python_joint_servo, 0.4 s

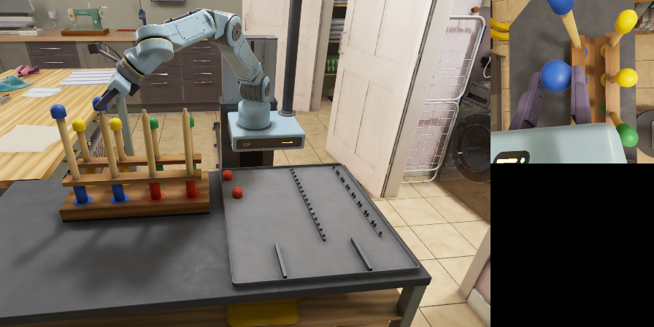R joints 28 43 -9 54 -53 63 -134, 612 -478 1201, 10 -74 -67, -99 -13 0, 32. Torso joints 549. Base. Camera 1456 -220 1478, -86 11 -49, 12 99 1
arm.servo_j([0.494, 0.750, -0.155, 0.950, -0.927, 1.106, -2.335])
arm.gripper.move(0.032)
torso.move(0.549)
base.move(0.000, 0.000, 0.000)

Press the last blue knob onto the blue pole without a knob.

arm.servo_j([0.492, 0.753, -0.158, 0.982, -0.929, 1.070, -2.297])
arm.gripper.move(0.000)
